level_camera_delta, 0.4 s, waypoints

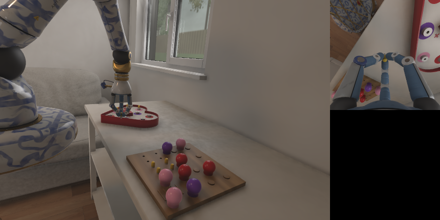R -176 251 775, 0 100 0, 74 0 68, 6, tips 0 -11 146, 9 5 146, -10 6 146. Camera 352, 2 27 96, 100 -8 0

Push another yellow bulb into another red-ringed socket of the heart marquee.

R424502623501500501494t500511494i486492491m514492492
